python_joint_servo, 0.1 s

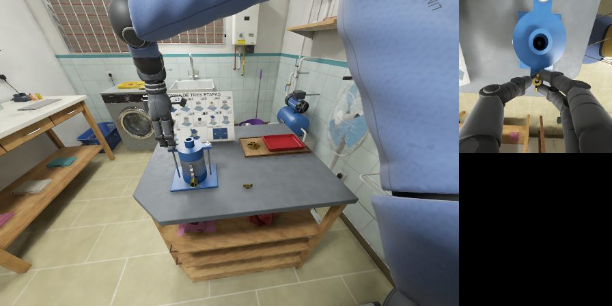R joints 134 9 -113 102 -66 39 6, 678 103 206, 0 0 -100, -100 7 0, 9, tips 0 -17 177, 15 15 178, -15 13 179. Torso joints 495. Base. Head -12 36. Camera 142 -20 507, 80 -16 -58, -20 -98 0
arm.servo_j([2.335, 0.160, -1.981, 1.773, -1.145, 0.675, 0.107])
arm.gripper.move(0.009)
arm.move_thumb(0.000, -0.017, 0.177)
arm.move_index(0.015, 0.015, 0.178)
arm.move_middle(-0.015, 0.013, 0.179)
torso.move(0.495)
base.move(0.000, 0.000, 0.000)
head.move(-0.201, 0.620)

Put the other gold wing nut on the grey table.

arm.gripper.move(0.000)
arm.move_thumb(0.000, -0.009, 0.174)
arm.move_index(0.015, 0.014, 0.177)
arm.move_middle(-0.015, 0.010, 0.177)
head.move(-0.199, 0.620)
